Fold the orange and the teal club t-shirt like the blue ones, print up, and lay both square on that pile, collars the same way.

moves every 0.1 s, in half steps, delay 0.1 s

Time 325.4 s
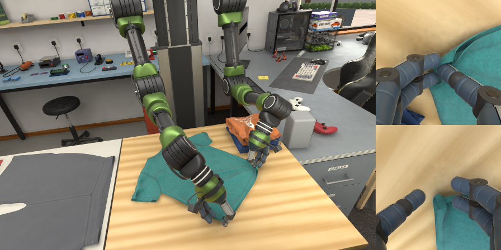C533 R512644344516598488420520556028t500477645i512522647m488522647e459581442 L557650406499600499416498445000t500507646i512494647m488494648e551607499

R480424521500492500500
R476426528500490500500
R473434533500488500500
R467448543502488500500
R461458552502486501500
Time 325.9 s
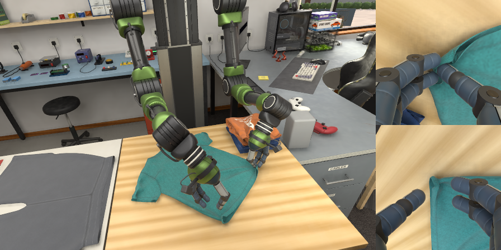C533 R508629349517598488417521551028t500477645i512522647m488522647e456586446 L557650406499600499416498445000t500507646i512494647m488494648e551607499

R452468567503484503500
R447470580503482505500
R444474595503480505500
R442476604503478505500
R445482609503478505500
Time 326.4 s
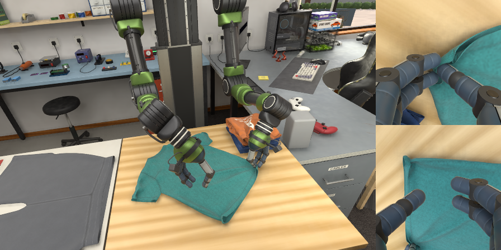C533 R498623364516598492411518541028t500477645i512522647m488522647e451594455 L557650406499600499416498445000t500507646i512494647m488494648e551607499

R452486612504478507500
R462492609504478507500
R472496607503476505500
R479498603503476505500
R485500602503478505500
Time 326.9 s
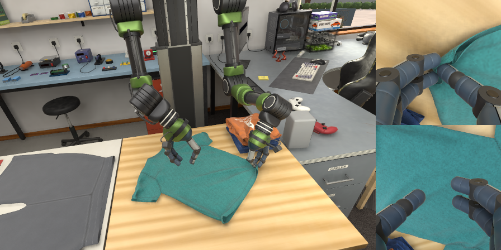C533 R489621386513599495405514527028t500477645i512522647m488522647e445602469 L557650406499600499416498445000t500507646i512494647m488494648e551607499

R489502601503478505500
R491504601503478505500
R494506598501478504500
R496506597501478504500
R500508597501478504500
